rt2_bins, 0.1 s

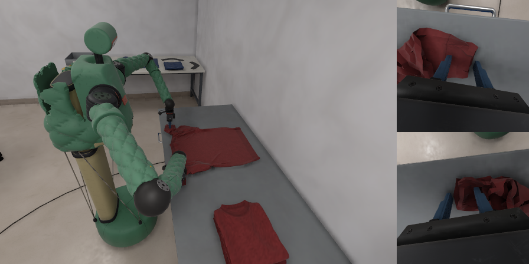R 431 -318 815, 0 1 -100, -13 99 1, 48. L 442 332 814, 0 -1 -100, 14 99 -1, 48. Base. Camera 317 -1151 1814, 21 79 -58, 98 -21 5

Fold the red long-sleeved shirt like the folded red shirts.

0 127 129 128 128 128 128 164 128 126 128 128 128 128 176 128 128 128
